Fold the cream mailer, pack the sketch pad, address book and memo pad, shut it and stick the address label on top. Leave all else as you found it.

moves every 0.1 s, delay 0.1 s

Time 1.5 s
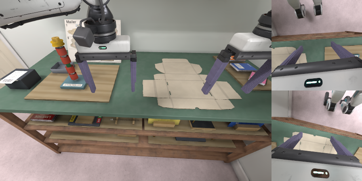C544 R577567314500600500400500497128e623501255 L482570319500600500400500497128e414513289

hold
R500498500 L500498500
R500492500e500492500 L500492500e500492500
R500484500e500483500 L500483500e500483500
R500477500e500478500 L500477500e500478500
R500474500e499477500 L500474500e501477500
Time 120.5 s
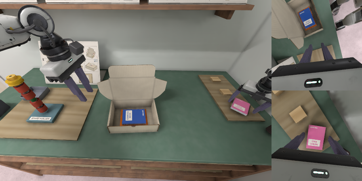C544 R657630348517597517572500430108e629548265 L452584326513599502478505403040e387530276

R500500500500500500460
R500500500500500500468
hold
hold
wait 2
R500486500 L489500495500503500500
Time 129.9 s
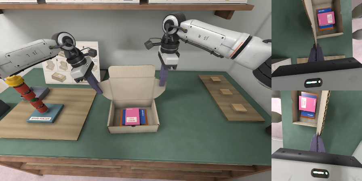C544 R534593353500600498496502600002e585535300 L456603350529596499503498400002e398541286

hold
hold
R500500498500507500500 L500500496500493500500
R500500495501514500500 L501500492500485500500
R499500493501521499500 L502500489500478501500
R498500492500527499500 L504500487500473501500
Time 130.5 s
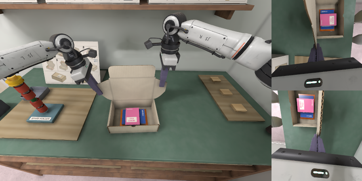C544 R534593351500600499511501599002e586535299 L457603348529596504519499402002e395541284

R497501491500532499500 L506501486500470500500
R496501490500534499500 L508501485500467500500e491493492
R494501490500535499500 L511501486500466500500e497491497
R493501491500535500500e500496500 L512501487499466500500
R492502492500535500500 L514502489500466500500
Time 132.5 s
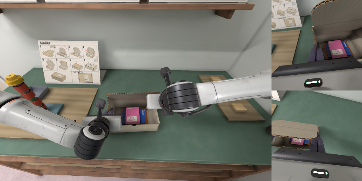C544 R526603329497581559600500505002e602539292 L471614329497560580600501503002e405547290

hold
R500499499
R500489492496500500500
R502478485493499500500
R506473484491496498500
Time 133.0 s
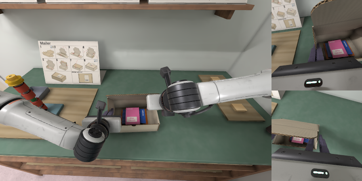C544 R526601328498582557600499505020e602538292 L471614329497559580600501502002e405546290

R510474486491491495500
R517479492493481491500
R523484500495473488500
R519483508496469488500
R509481515496468487500
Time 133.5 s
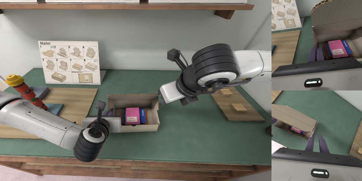C544 R535588323495590544592487538020e611530285 L471614329497559580600501502002e405546290

R502478519496468486500
R498477521496468486500
R496478521496468487500e486485508
R493479519497468488538
R488483514498472488500
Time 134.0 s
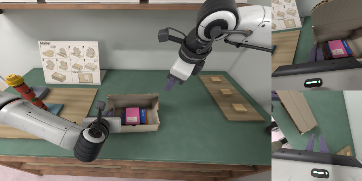C544 R535577332494594534554475580020e610523285 L471614329497559580600501502002e405546290

R480489508498476490500
R470495502498479492500
R463499496498482493500
R463501494499486493500
R469501495499489495500
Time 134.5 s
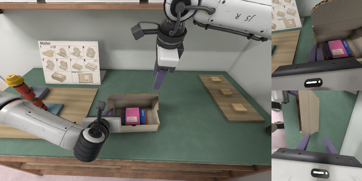C544 R522572335497596527508474596058e594519293 L471614329497559580600501502002e405546290

R482501497500493498500
hold
hold
R500500501500500500500
hold
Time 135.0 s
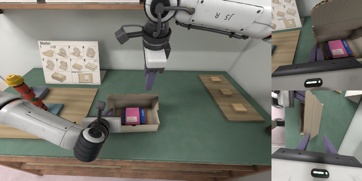C544 R514572334499597526496474596058e586517296 L471614329497559580600501502002e405546290

hold
R501502499
R502504497
R501505495
R500506492
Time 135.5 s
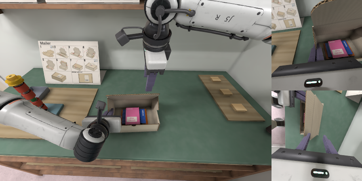C544 R514573333499597526496474596058e586518296 L471614329497559580600501502002e405546290

R500508490
R501509490
R501512489
R501516489 L500502500
R501519491
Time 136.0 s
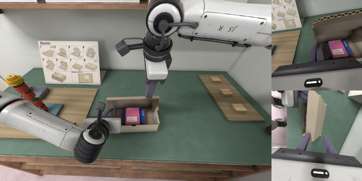C544 R514578328499596527497473596057e588519296 L471615329497558581600501502002e405547290

R500522494
R500524499498500500500
R500523504498500500493
R500520507498500500500
R500518508498500500485
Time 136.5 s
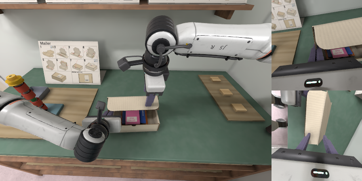C544 R514587326499597524496476597058e589524297 L471614330497559581600501502002e405546290

R500515509
R499514507500500500491e499503501
R499513507501500500500
R499515506502500500492
R500515506502500500500
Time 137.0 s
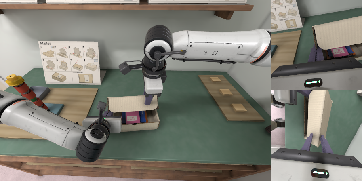C544 R514592330499597524496476597031e588526298 L471615330495558581600503504002e406547291

R500515505501501500500
R500515505
R500513505
R500511504499500500497
hold
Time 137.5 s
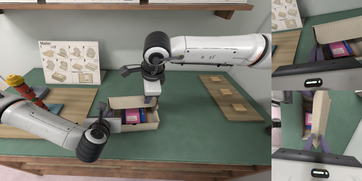C544 R514595332499596527496473596028e588527298 L471615330495558581600503504002e406547291

R501509501
hold
hold
R501508500
R500501501500500500500 L500501501500500500500
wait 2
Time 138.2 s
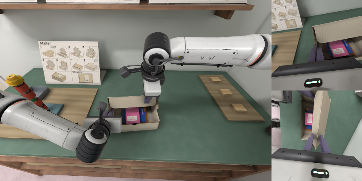C544 R514595332499596528495472596028e588527298 L471615330495558581600503504002e407547291

R500500501
hold
R500502501
R500505501499501500500
R501508501
hold
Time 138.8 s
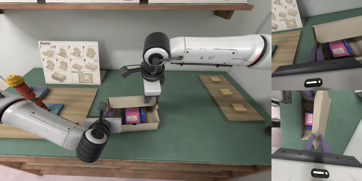C544 R514595332499596527496473596027e588528298 L471615330495558581600503504002e406547291

hold
R501507500499501500500
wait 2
R500501501500500500500 Le502491502
hold
L500500500
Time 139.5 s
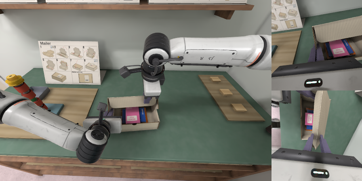C544 R514595332499596528496472596027e588528298 L471615330495558581600503504002e407546291

hold
hold
R500500500
hold
hold
hold
R500500500500500500504 L500500500500500500512
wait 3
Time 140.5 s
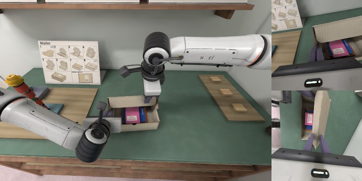C544 R514595332499596527496473596027e588528298 L471615330495558581600503504012e407545291

hold
hold
L500500494
L500498478e505500503
R500502500 L493497471e506490504
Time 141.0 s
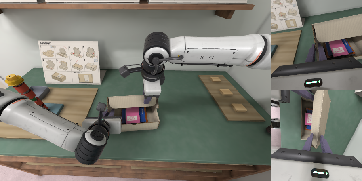C544 R514595332499596527496473596032e588528298 L471615327495558581600503504014e407545291

R501506498498501500500 L479497482500500500500e503469501
R501509496 L470498495497500499486e492451494
R501511495501500500500 L473498502491501496500e469454479
R501513494507500500500 L480496503484502493500e448469461
R501515492513501500500 L487493503478503490500e440483448
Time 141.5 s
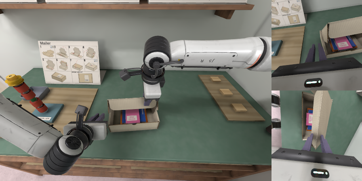C544 R514597331499596527496473596033e588528298 L460613321498563578600500502014e402529288

R501518490517501501500 L491491505476504488500e447494446
R501520489518500501500 L493489506477505488500e460502454
R501521490517500501503 L494488505477505488500e474508467
R501521491516500501500 L493488504477504488500e485510480
R501520491511500501511 L493488503477504488500e493506491
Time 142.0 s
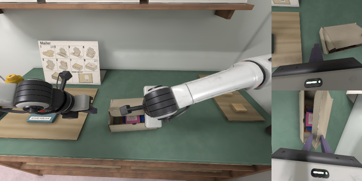C544 R514606325498581558497442581032e588532299 L454607324520589541598478500000e378526264

R501516491495500500500 L493488502477505488500
R501511490480500499516 L496489502480504489500
R501506492475501499500 L499493501489503494500
R500506493474501499505 L500498499496501498500
R500506493475500499500
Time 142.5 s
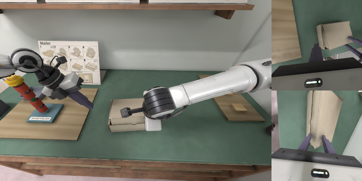C544 R515613320499592540497460592055e588535299 L451602325537592510592462504000e377528263

R500507494476500500503
R500508495479500500500
R500510496482500499500
R499511498485499499500
R499510499488499500500
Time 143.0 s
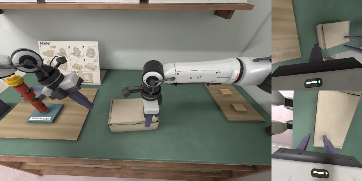C544 R515617318500600501497499600058e587538299 L451602325538592510592462504000e377528263

R499506500494500500500
hold
R500502500500500500500
hold
R500499500 L497500500500501501540
R500487500 L486499496501504504540
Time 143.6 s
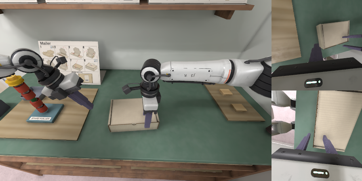C544 R514619318500600493497507600058e585540300 L451602325537592510592462504000e377528263

R501474501500500500460 L472497491503507506540
R505472502500503501460 L458495486504510509540
R510479503499508502460 L449494484504512512539
R513487505497517503460 L444493483504513513500
R514492506496525504468 L441493483504514514500e488503468
